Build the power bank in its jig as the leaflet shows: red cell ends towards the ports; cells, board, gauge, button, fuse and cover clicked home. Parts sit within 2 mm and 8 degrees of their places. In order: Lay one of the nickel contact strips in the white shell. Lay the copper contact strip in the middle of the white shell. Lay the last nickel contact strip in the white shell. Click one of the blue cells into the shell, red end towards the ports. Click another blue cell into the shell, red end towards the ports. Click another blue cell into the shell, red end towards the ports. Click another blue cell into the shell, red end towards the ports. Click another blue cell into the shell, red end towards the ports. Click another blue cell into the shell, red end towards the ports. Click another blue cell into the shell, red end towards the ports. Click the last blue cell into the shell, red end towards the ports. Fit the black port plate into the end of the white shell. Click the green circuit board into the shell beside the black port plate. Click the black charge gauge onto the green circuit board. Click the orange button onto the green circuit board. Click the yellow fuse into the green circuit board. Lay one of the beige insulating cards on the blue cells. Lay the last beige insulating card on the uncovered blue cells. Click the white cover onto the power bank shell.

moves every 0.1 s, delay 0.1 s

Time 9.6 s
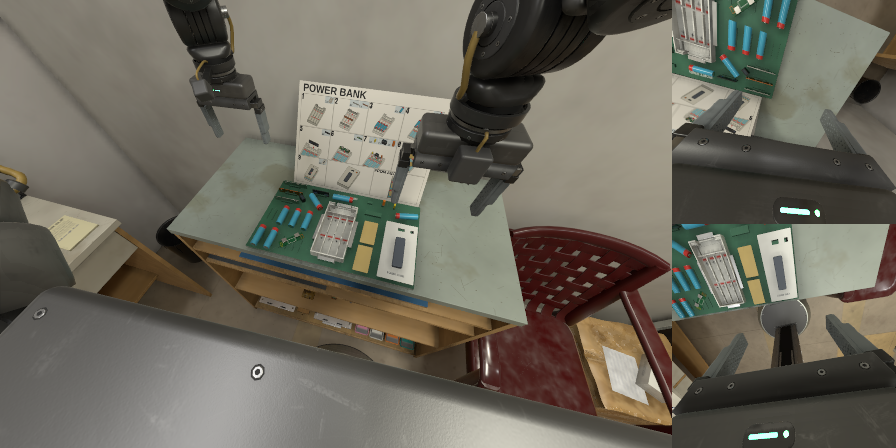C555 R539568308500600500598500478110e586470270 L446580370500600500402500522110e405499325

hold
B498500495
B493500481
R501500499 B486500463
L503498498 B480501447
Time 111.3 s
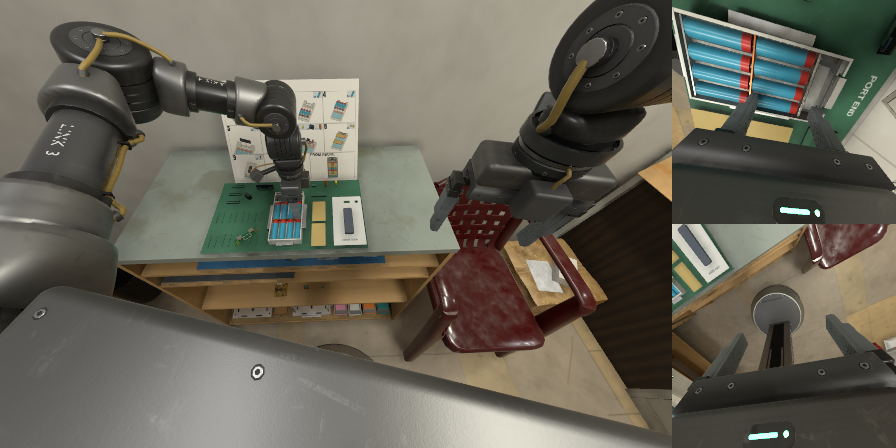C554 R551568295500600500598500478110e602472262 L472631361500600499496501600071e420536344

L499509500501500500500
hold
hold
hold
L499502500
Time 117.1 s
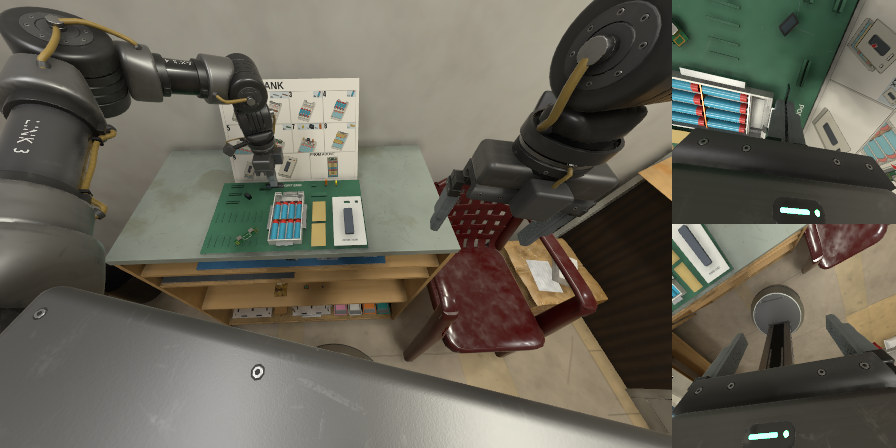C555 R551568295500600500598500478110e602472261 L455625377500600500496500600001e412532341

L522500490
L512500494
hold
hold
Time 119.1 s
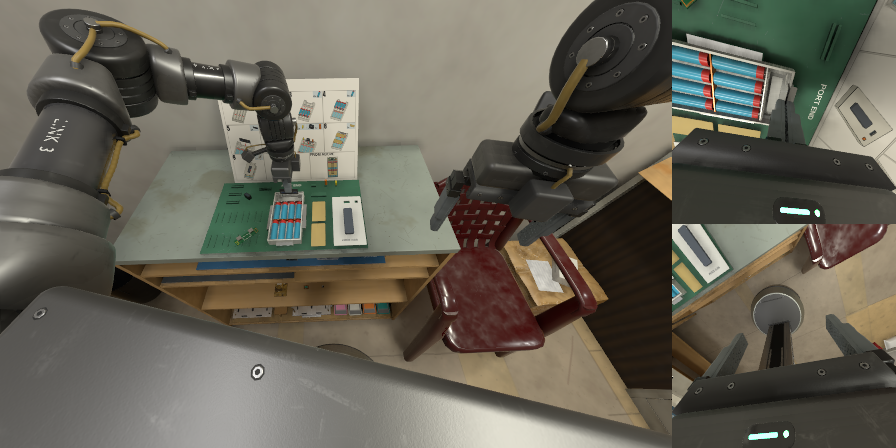C555 R551568295500600500598500478110e601472261 L464627373496600500497500600001e419533343

L499502500500500496500
L499504500
L500505500
L500505500
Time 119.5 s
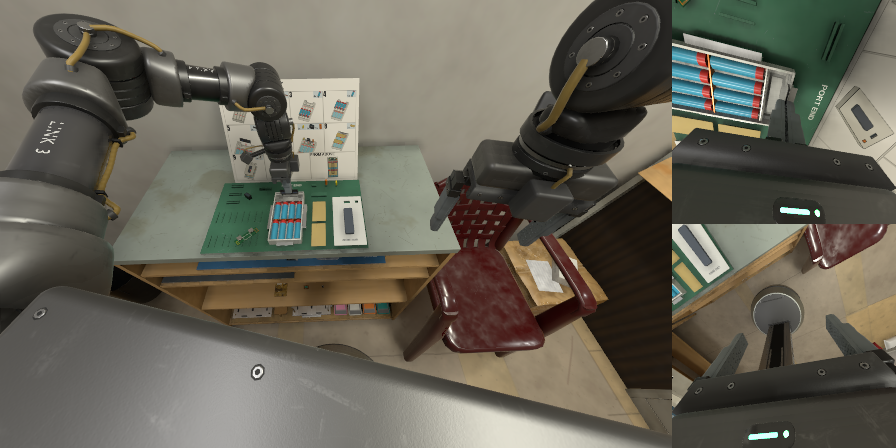C555 R551568295500600500598500478110e602472261 L464628373500600500497500600001e417535343

L500505500
L500505500
L500505500
L500504500
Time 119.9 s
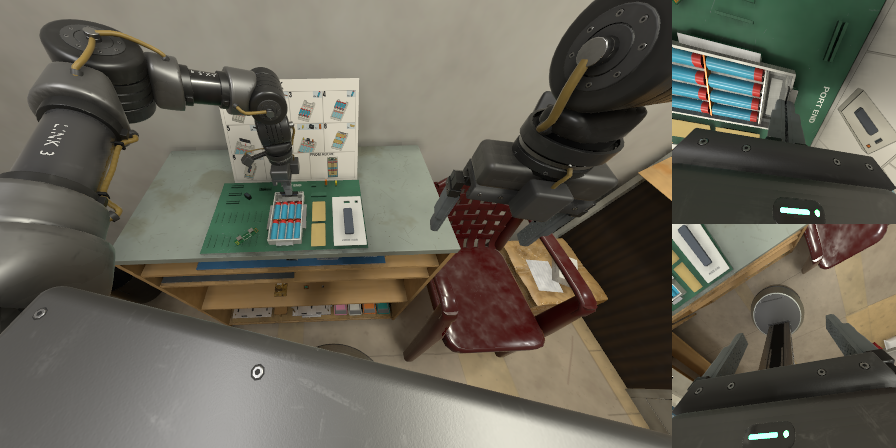C555 R551568295500600500598500478110e602472261 L464630373500600500497500600001e418536343

L500503500
L500502500
hold
hold
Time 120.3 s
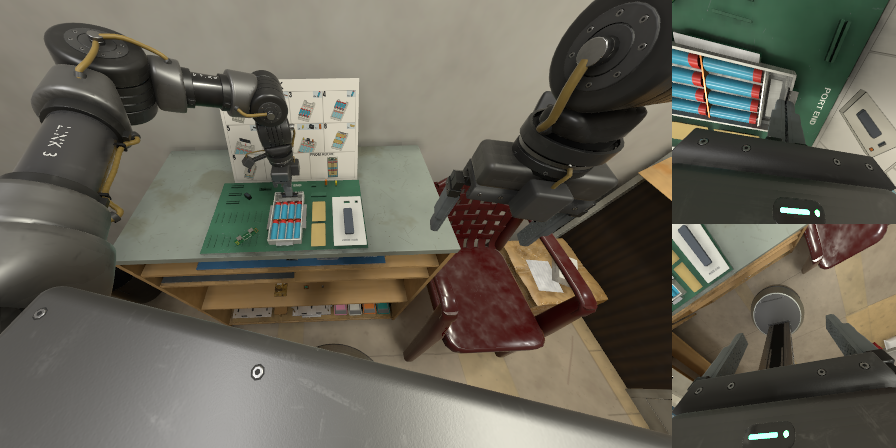C555 R551568295500600500598500478110e602472261 L464631373500600500497500600001e418537343

hold
L500500500500500500510
L500500500500500500507
hold
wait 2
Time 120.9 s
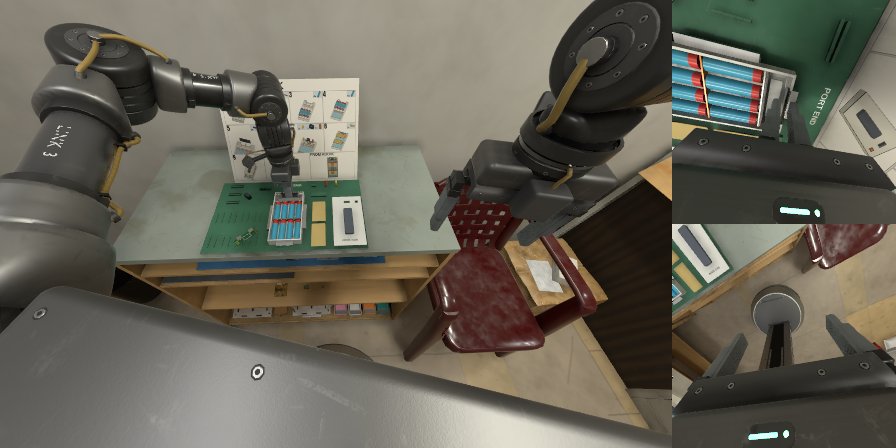C555 R551568295500600500598500478110e602472261 L464631373500600500497500600006e418537343

hold
L500497500
L500493500
L500489500
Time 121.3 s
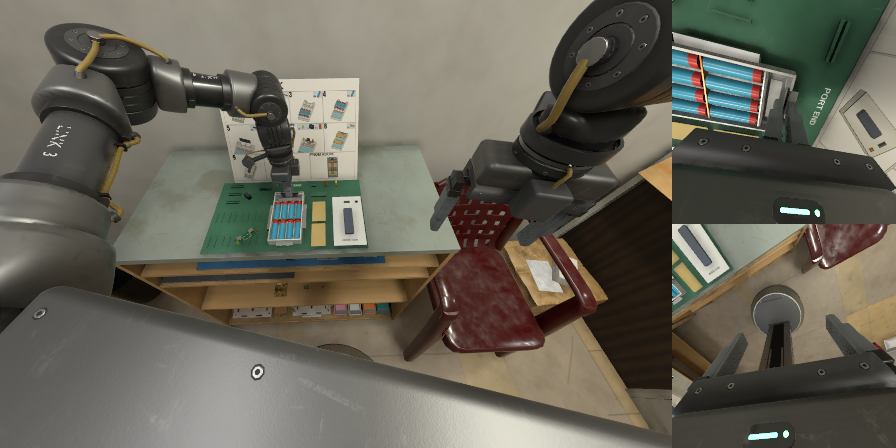C555 R551568295500600500598500478110e602472261 L464631373500600500497500600006e417536343

L500488499
L500490499
hold
L500498500
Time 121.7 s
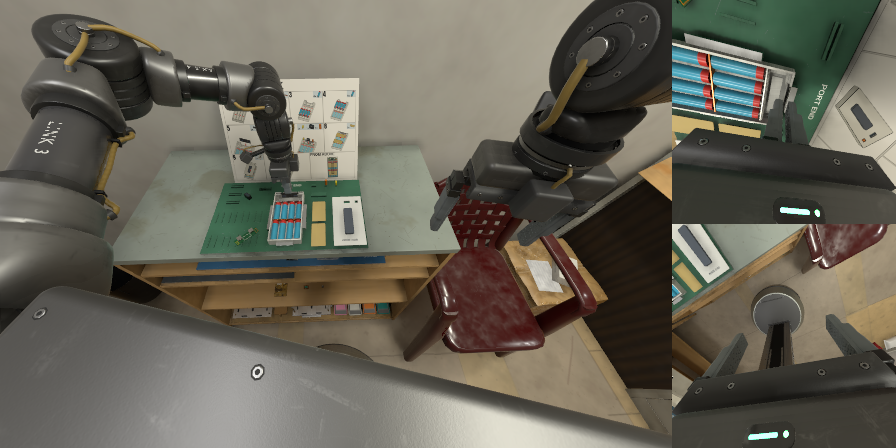C555 R551568295500600500598500478110e602472261 L464627373500600500497500600006e417534343

hold
hold
L496500494500504500540
L491500487500508500540e488495496
L484500478500514500540e480493493
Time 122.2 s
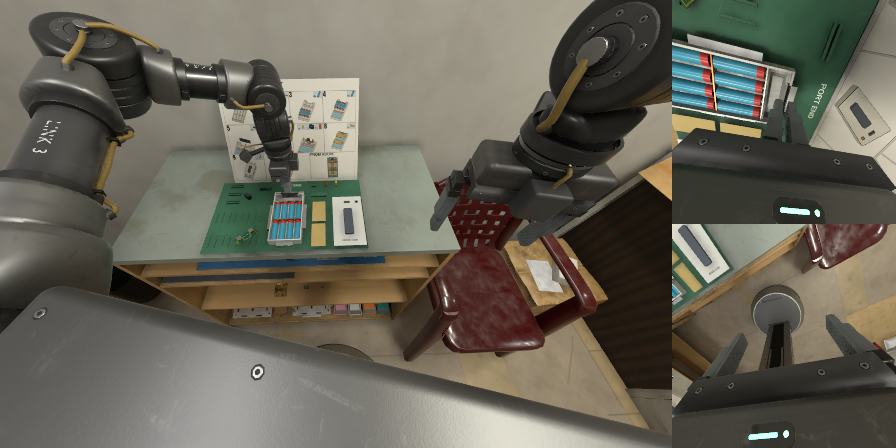C555 R551568295500600500598500478110e602472261 L464627373500600500498500600009e416534342

L479500471500518500534
L473500462500524500500
L469500456500529500500
L467500453500531500500
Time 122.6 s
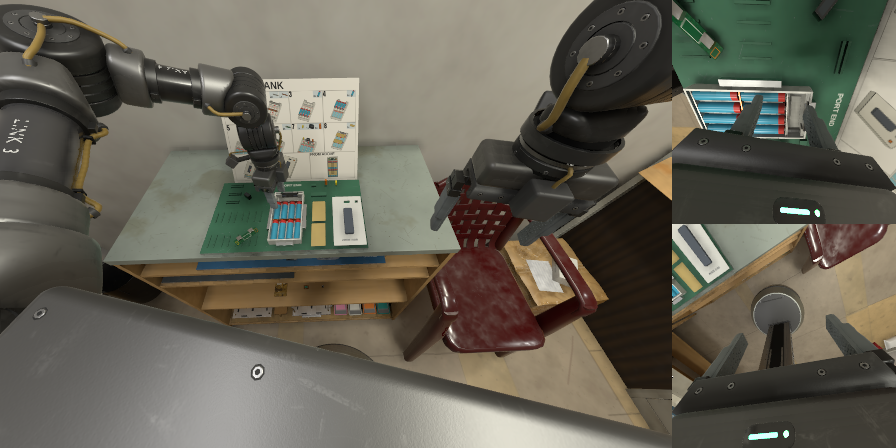C555 R551568295500600500598500478110e602472261 L456626362500600500522500598057e406531339

L467500453499530500500e461497480
L470500458499527500500e465496480
L475501464499523500500
L482501473500517500500
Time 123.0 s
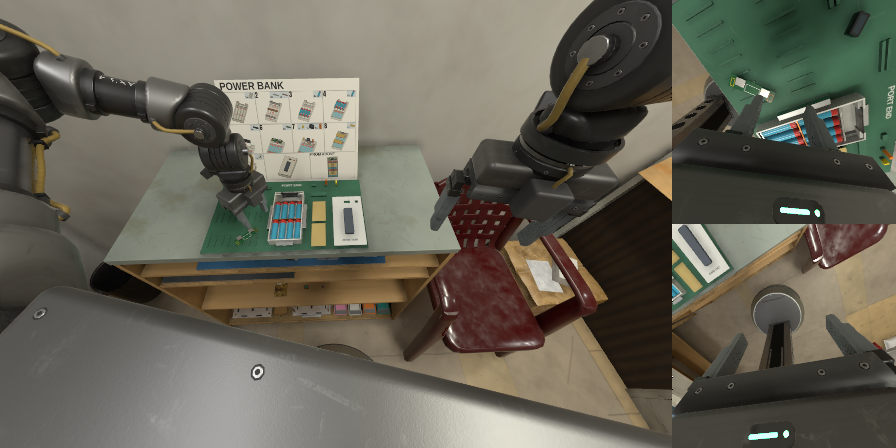C555 R551568295500600500598500478110e602472261 L442626343500600500562500579057e388530330

L487500481500512500500
L493500490500507500500
L497500496
hold
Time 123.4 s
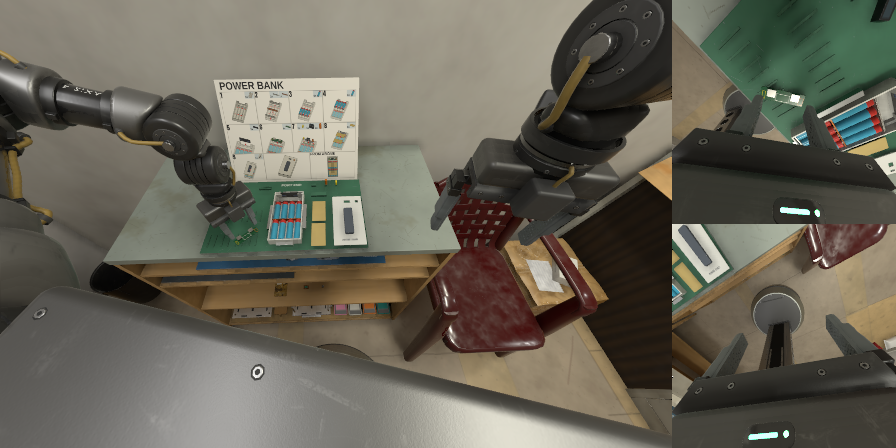C555 R551568295500600500598500478110e602472261 L438626336501600501573499568057e384531327

hold
hold
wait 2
L500503500
L500507500
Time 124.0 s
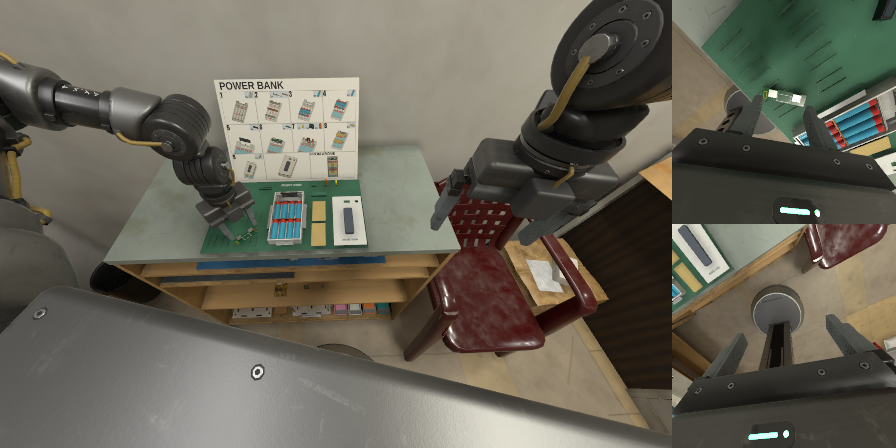C555 R551568295500600500598500478110e602472261 L438627336500600500573499569057e384531327

L500512500500499501500
L500514500
L500513500499499500500
L500510501
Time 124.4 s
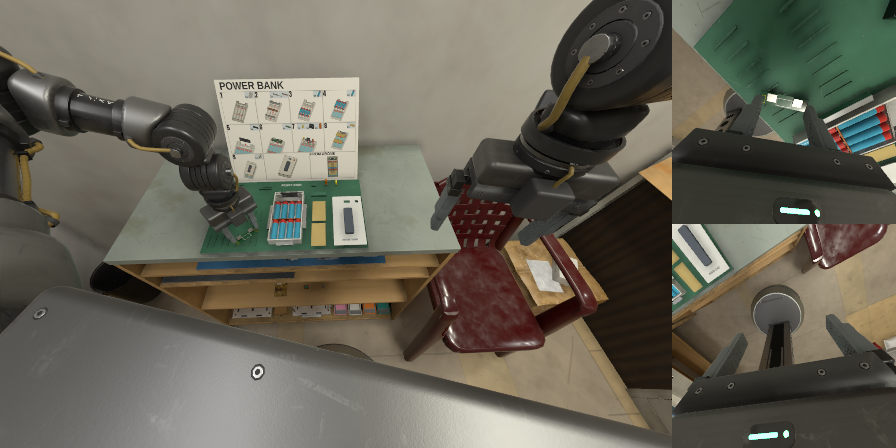C555 R551568295500600500598500478110e602472261 L438631336500600500572500569057e385533328

L500506500500499500500
hold
hold
hold
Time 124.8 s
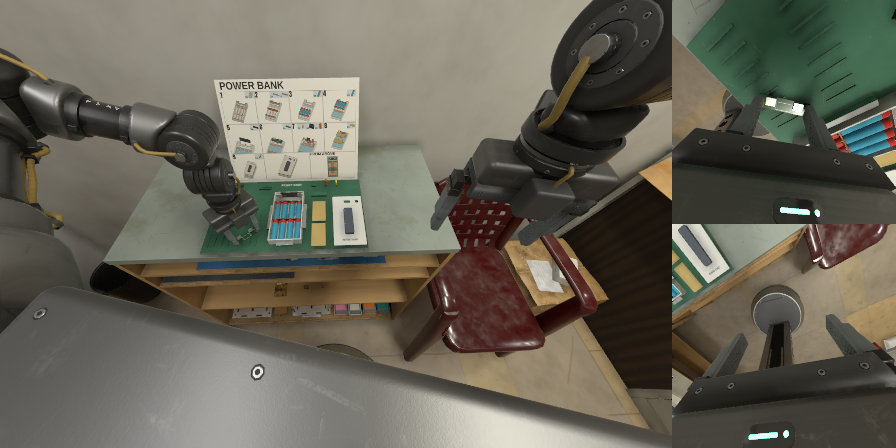C555 R551568295500600500598500478110e602472261 L438633336500600500572500570057e385535329

L500500500500500500483
hold
hold
hold
L500499500
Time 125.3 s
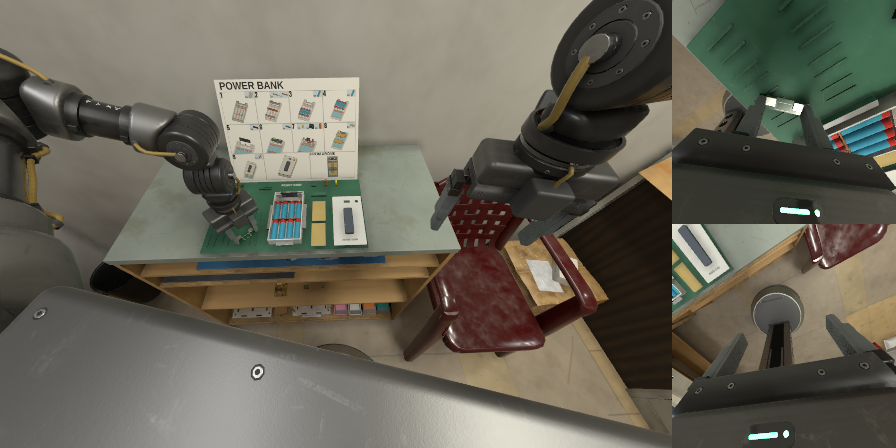C555 R551568295500600500598500478110e602472261 L438633336500600500572500570049e385535329

L501494501
L502488502500502500500
L506485507500505500500
L510486512500508500500
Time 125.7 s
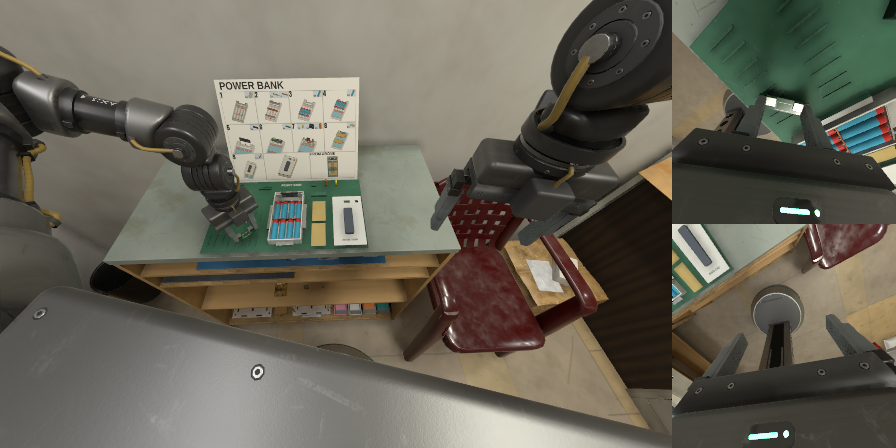C555 R551568295500600500598500478110e602472261 L438630337500600500573500569049e385534329

L516487520500513500500
L522488527500517500500e524487512
L527493534500521500500e531490516
L531499539500524500500e536494518
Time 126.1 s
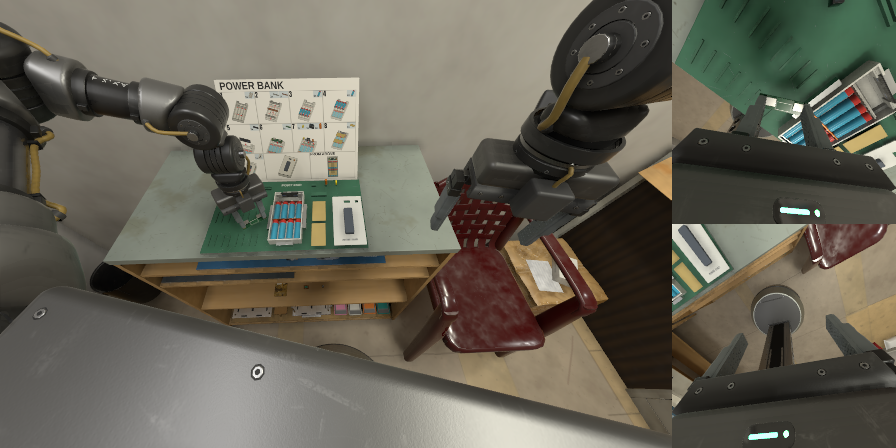C555 R551568295500600500598500478110e602472261 L446626347500600500586500551049e394529333

L532504540500526500500
L533504541501526500500
L529503536501523499500
L524502530501519499500
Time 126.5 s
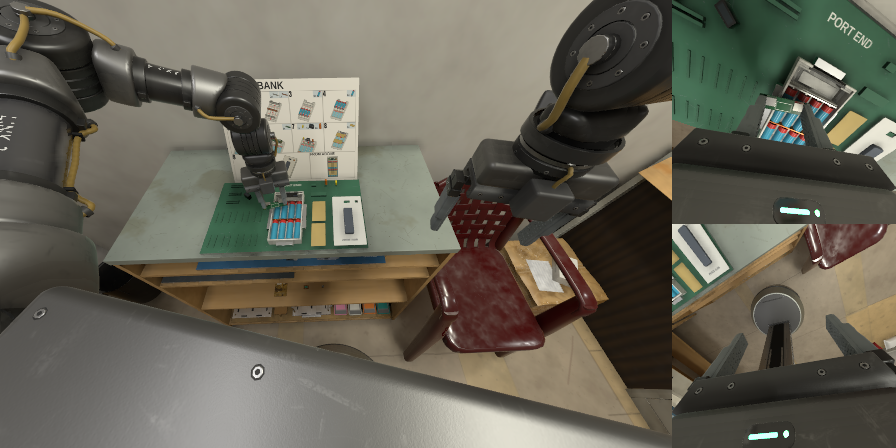C555 R551568295500600500598500478110e602472261 L459627362500600499598500519049e409529340

L518502523501514500500
L513501516501510500500
L507501509500506500500
hold
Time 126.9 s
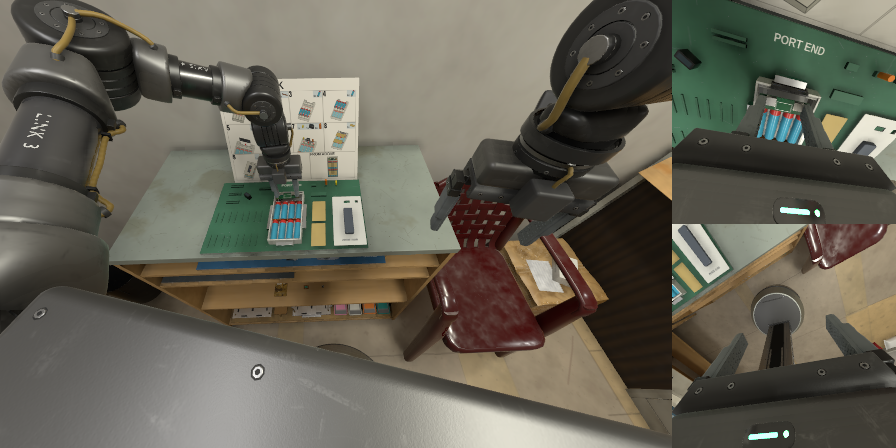C555 R551568295500600500598500478110e601472261 L464627369500600500600500504049e417530342

hold
hold
hold
hold
hold
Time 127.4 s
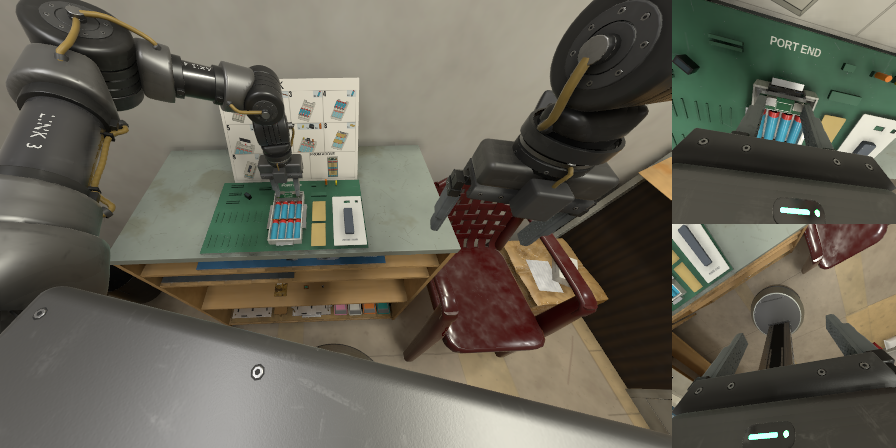C555 R551568295500600500598500478110e602472261 L464628370500600500600500503049e417530342

hold
L500501499500499500500
L500502499
L500504499
L500504500
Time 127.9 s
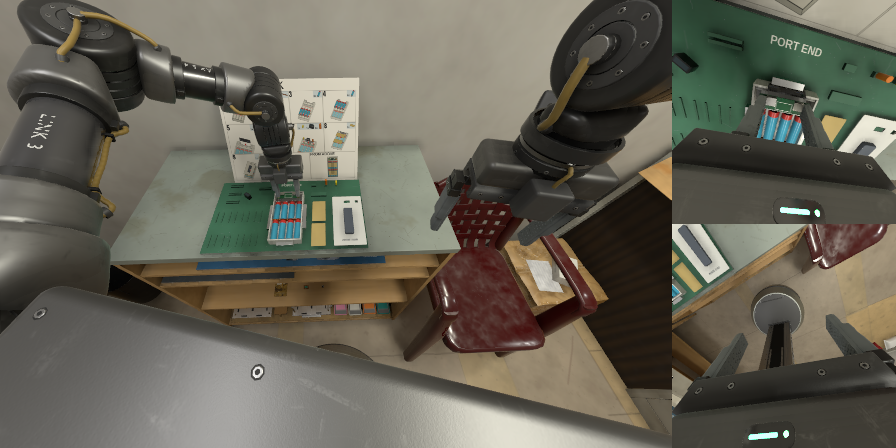C555 R551568295500600500598500478110e602472261 L464628369500600500600500504049e417531342

L499504500
L500504500
L500505500
L500505500500500501500
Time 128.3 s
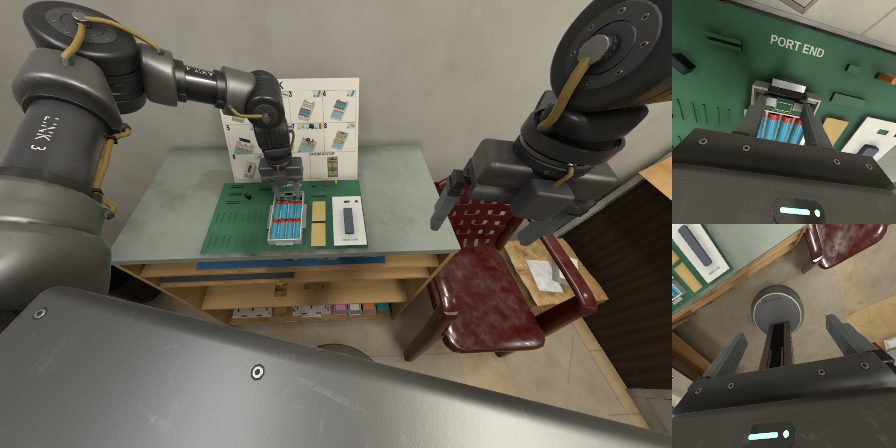C555 R551568295500600500598500478110e602472261 L464630369500600500600500504049e417532342

L499505500500500503500
L500504500500500503500
hold
L501501500500500500500
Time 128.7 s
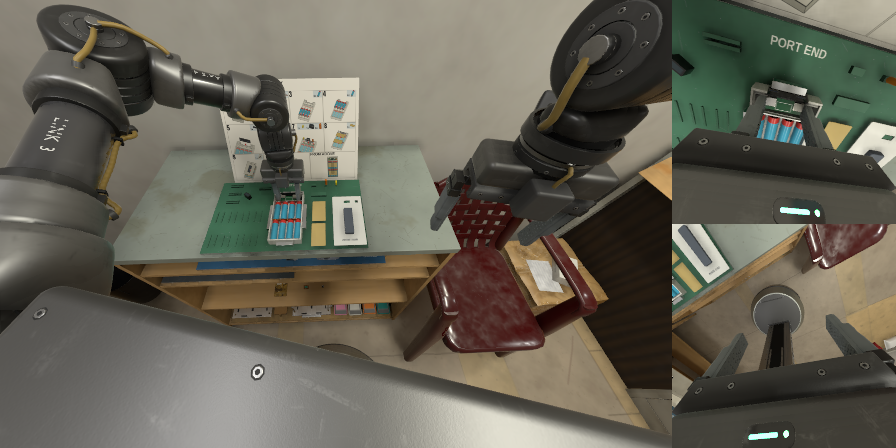C555 R551568295500600500598500478110e602472261 L464632369497600500600503504049e420533343

L500501500500500498500
L500502500500500497500
L500503500
L500503500
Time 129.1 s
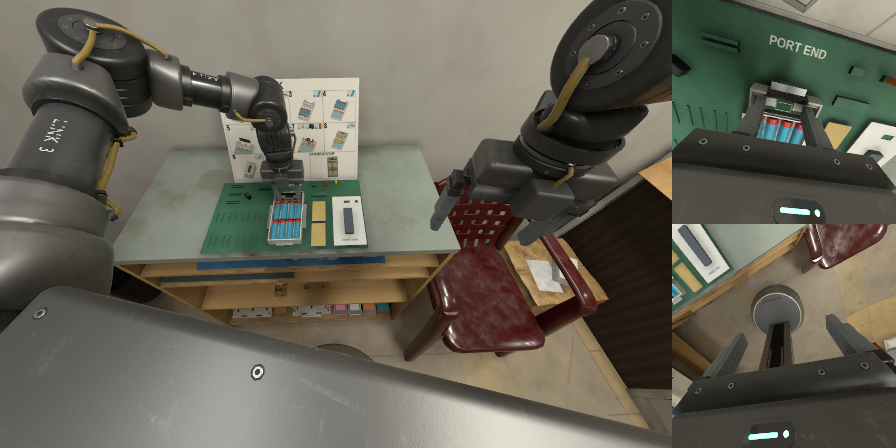C555 R551568295500600500598500478110e602472261 L464633369500600500600501504049e418534343

hold
L500500500
hold
hold
hold
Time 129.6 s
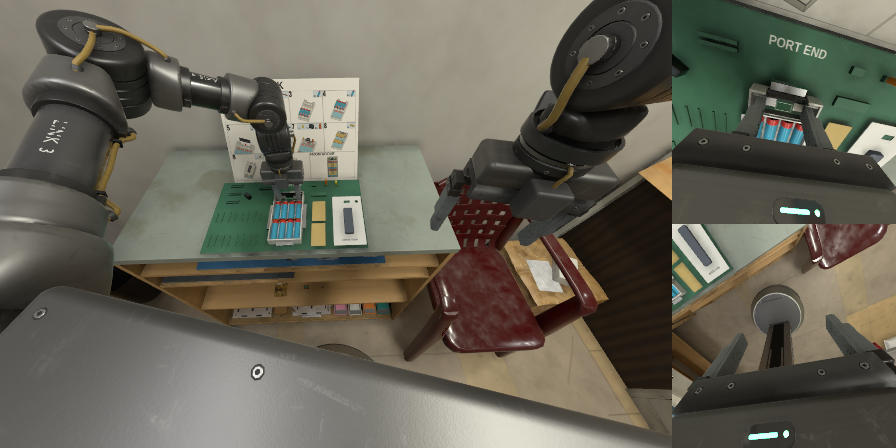C555 R551568295500600500598500478110e602472261 L464633369500600500600500504049e418534343

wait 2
L500502500
L500504500
L500506500
L500508500
hold
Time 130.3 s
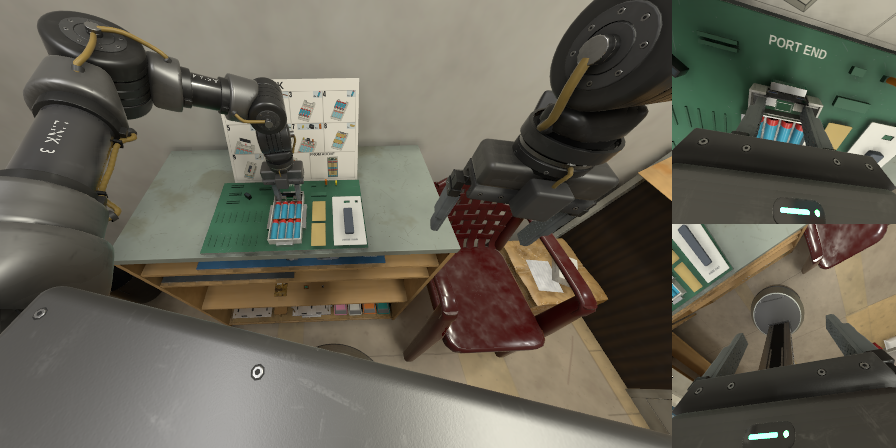C554 R551568295500600500598500478110e602472262 L464633370500600500600500504049e418534344

hold
L499504500
L499500500
L499499500
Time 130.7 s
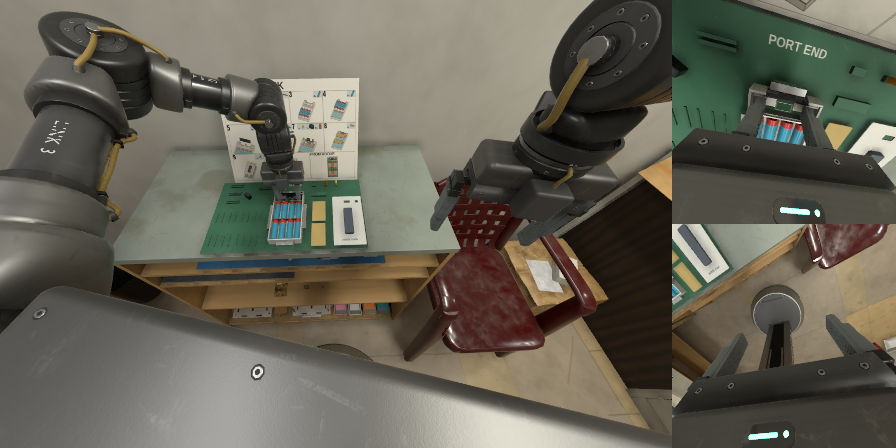C555 R551568295500600500598500478110e602472261 L464633370500600500600500504049e418534343

hold
hold
L500499500500500500510
L500499500500500500503
L500498500
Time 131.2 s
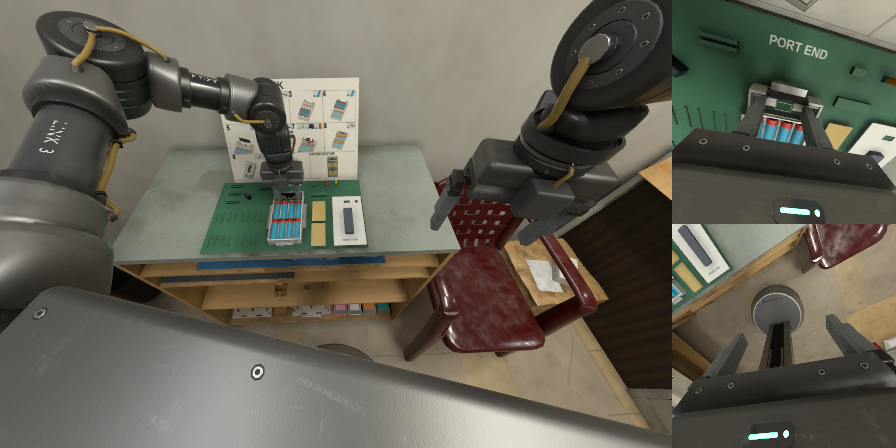C555 R551568295500600500598500478110e602472261 L464633369500600500600500504049e418534343

L500493500
L500487500
L500484500
L500485499
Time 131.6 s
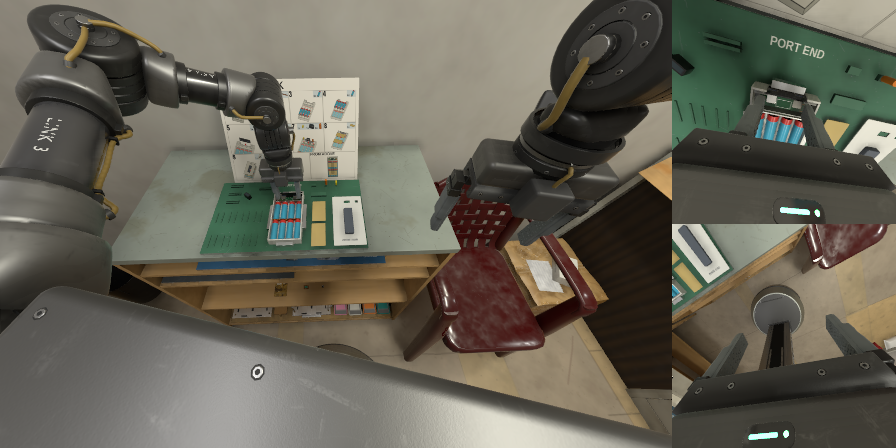C555 R551568295500600500598500478110e602472261 L464629369500600500600500504052e417531342

L500490499
hold
hold
hold
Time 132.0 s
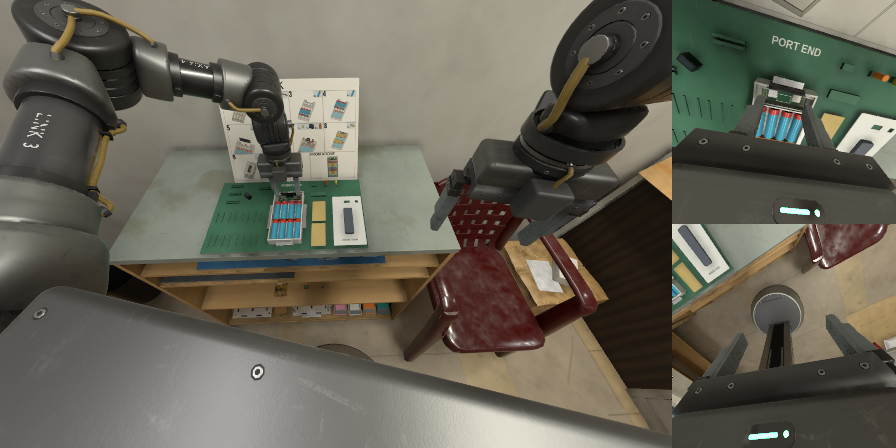C555 R551568295500600500598500478110e602472261 L464626369500600500600500504052e417530342

L493500501500505500477
L484500502500510500500
L473500503500516500500
L465501504500521499500
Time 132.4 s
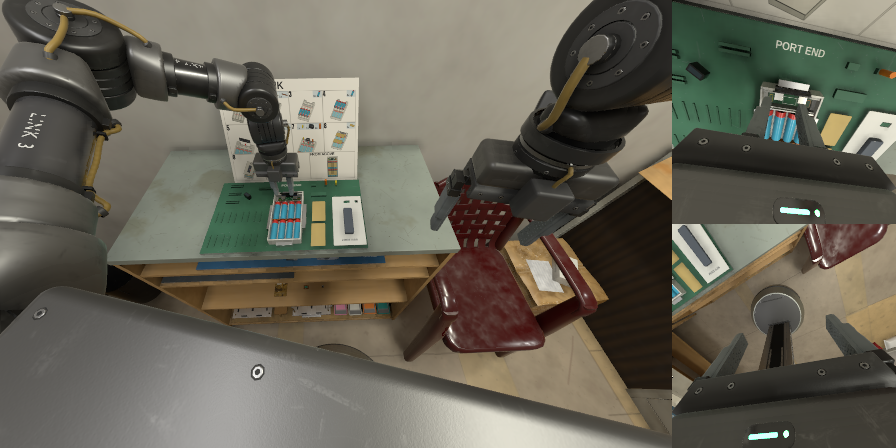C555 R551568295500600500598500478110e601472261 L459626370499600500600501492029e413529341

L456501506500527499500e466502489
L449501507500531500500e461504486
L451500506500529500500e463508486
L458500505500525500500e471507488
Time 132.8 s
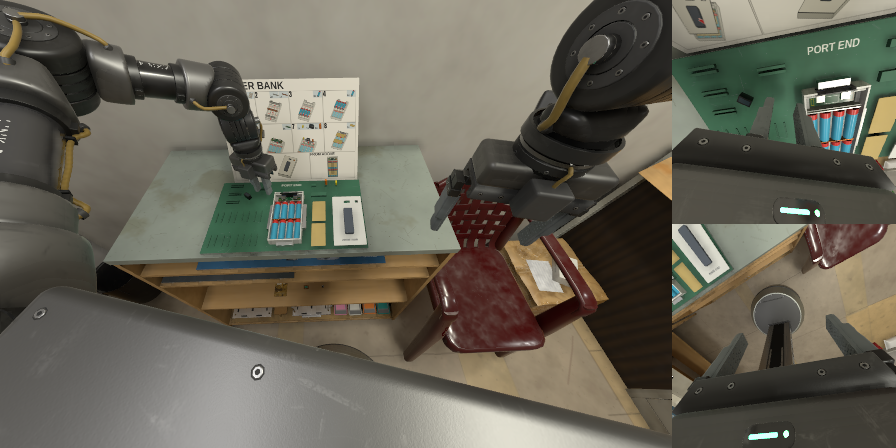C555 R551568295500600500598500478110e602472261 L441627373501600500590499456029e399531336

L468500504500520500500
L478500503501514500500
L488500502501508500500
hold
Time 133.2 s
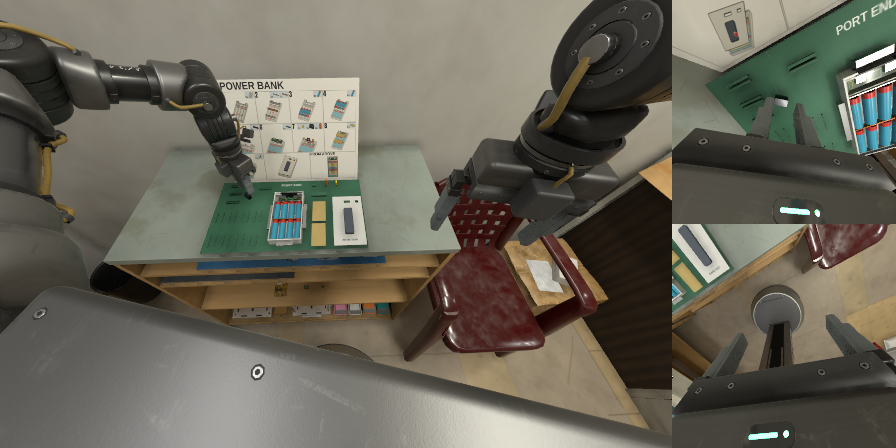C555 R551568295500600500598500478110e602472261 L431627374501600500579500438029e393532333

L499500500
hold
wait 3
L500503500500499501500
L500507500500498501500
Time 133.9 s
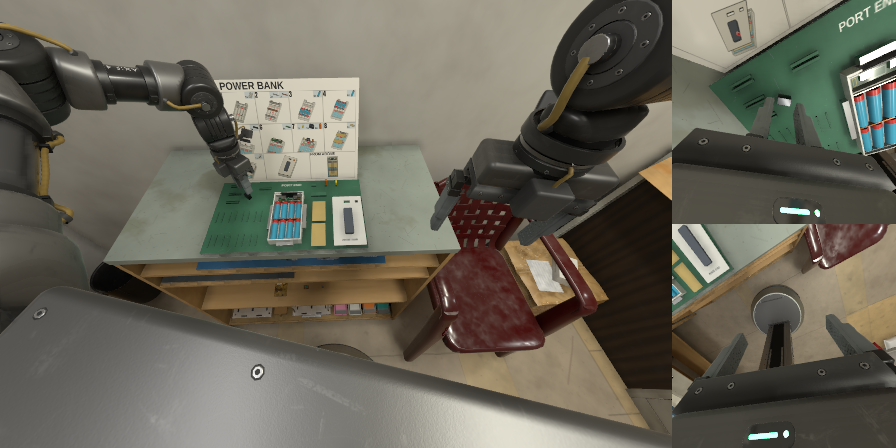C555 R551568295500600500598500478110e602472261 L431627374500600501579500438029e393532333

L500511499500497500500
L501513500500496500500
L500512500
L500510500500498500500
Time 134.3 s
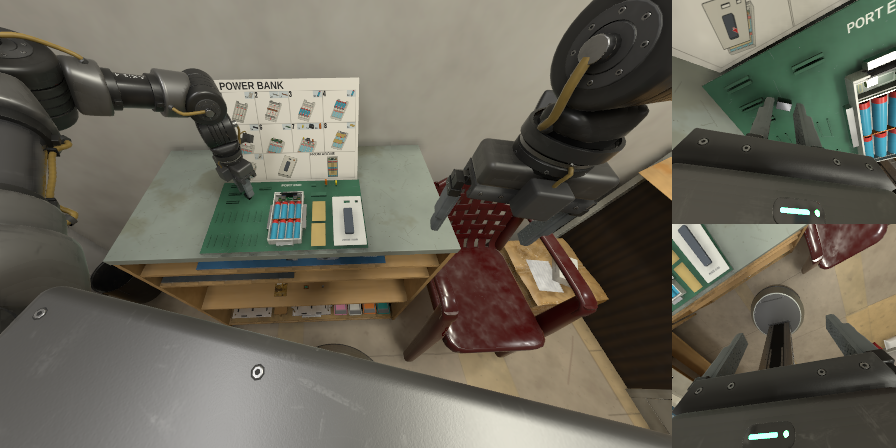C555 R551568295500600500598500478110e602472261 L431632374500600500581500442029e393535334

hold
L501502500500499500500
hold
hold
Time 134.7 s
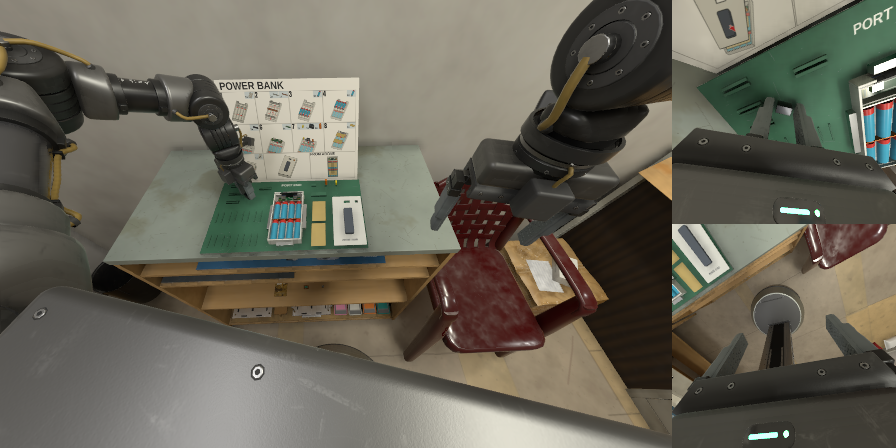C555 R551568295500600500598500478110e602472261 L431633374500600500582500443029e393536334

hold
L500499499500500500483
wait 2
L500500500
hold
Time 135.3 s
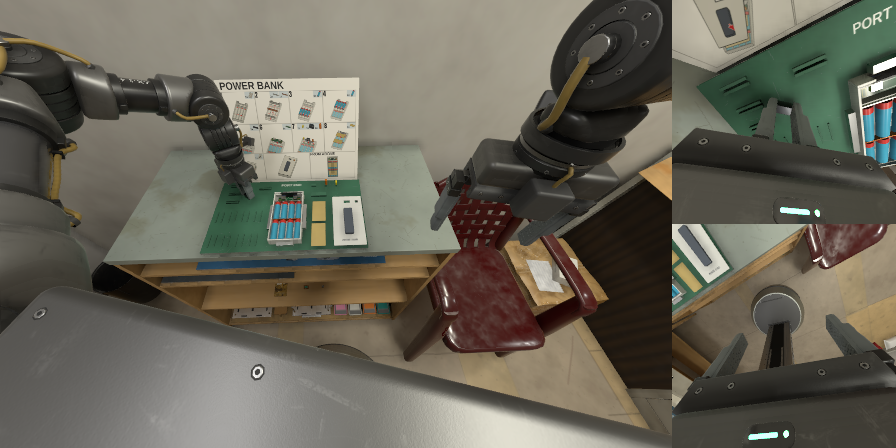C555 R551568295500600500598500478110e602472261 L431633374500600500582500443020e393535334

hold
L500500500500500500492
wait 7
L501494500
L503488500500499500500
L509484499500495500500
L517485497500490500500
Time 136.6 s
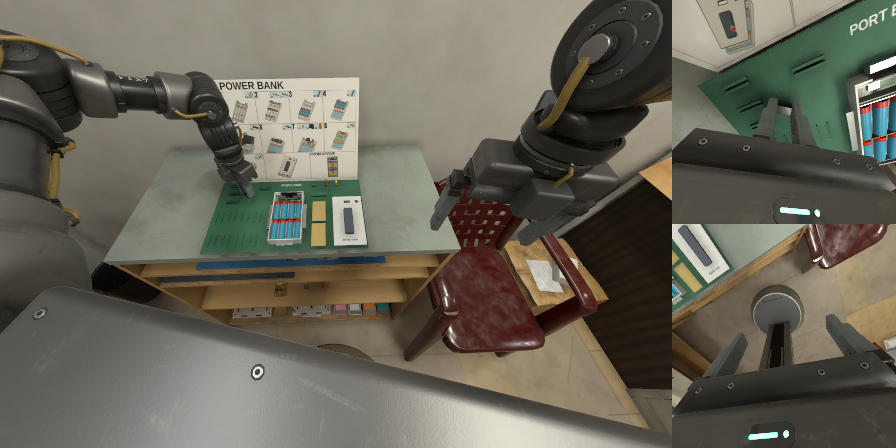C555 R551568295500600500598500478110e602472261 L432630374500600500583500444020e394534334

L527486496500485500500
L535488496500481500500
L544494495499476500500
L550500494499473500500e534502515
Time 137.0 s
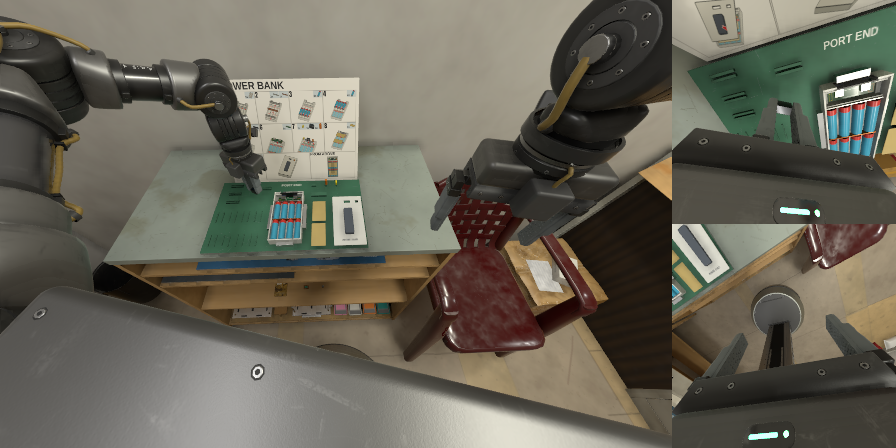C555 R551568295500600500598500478110e602472261 L443625372500600501593500463020e401532337

L548504493500474500500e535503514
L541503495500478500500
L530503496500483500500
L521502497500488499500
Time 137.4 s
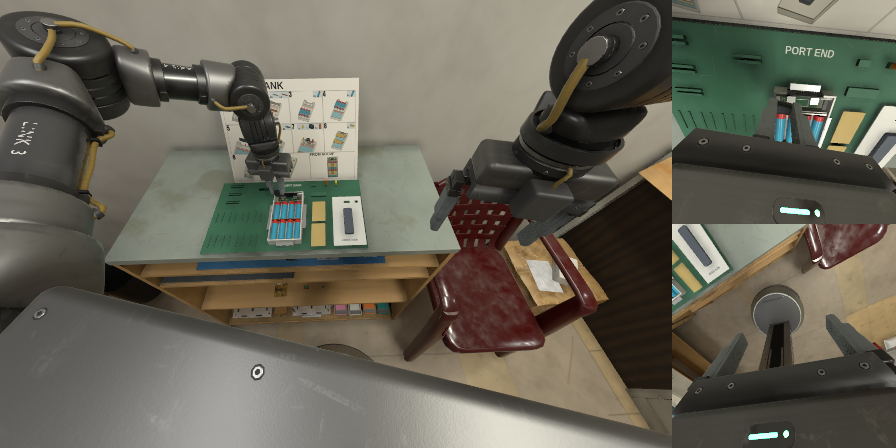C555 R551568295500600500598500478110e601472261 L460626370499600500600501495020e413534342

L512501498500493499500
hold
hold
hold
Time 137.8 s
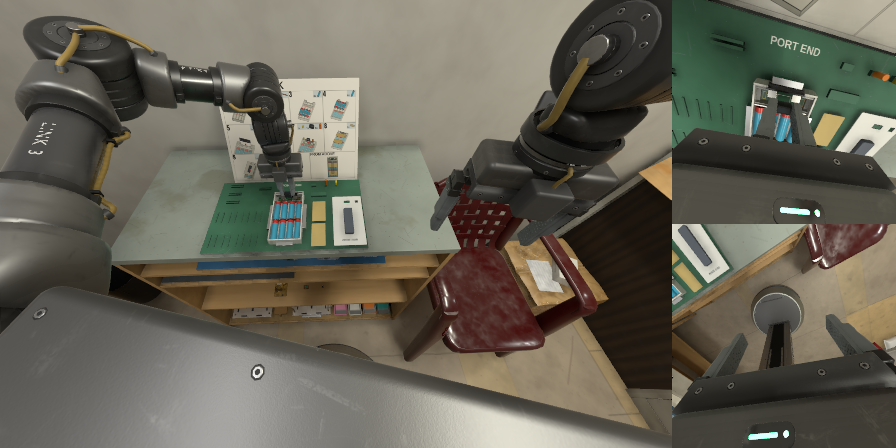C555 R551568295500600500598500478110e602472261 L464627369500600500600500503020e415535342

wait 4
L500501500
L500503500
L500505500
L500506500
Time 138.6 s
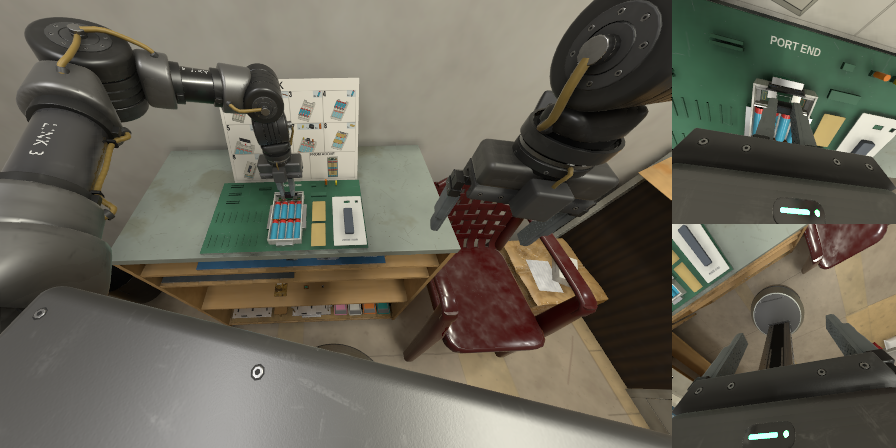C555 R551568295500600500598500478110e602472261 L464628369500600500600500503020e415535342

L500506500
L500505500501499500500
L500505500
L500505500
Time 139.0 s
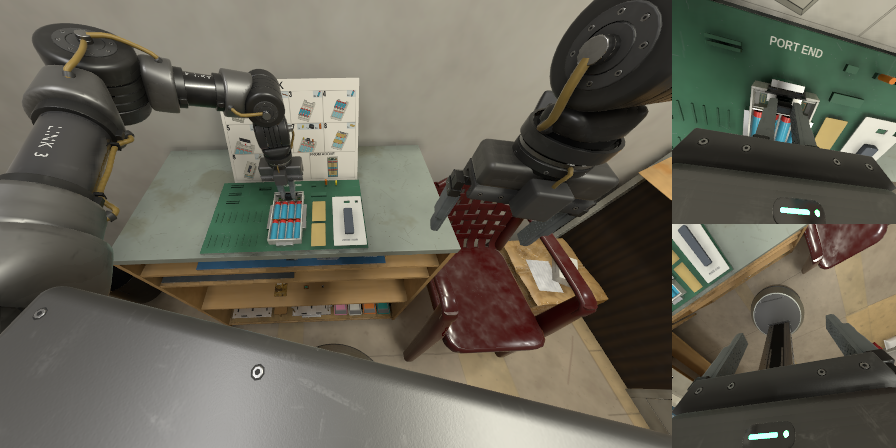C555 R551568295500600500598500478110e602472261 L464630369500600500600500504020e415536343

L499506500
L500505500
hold
L500500500
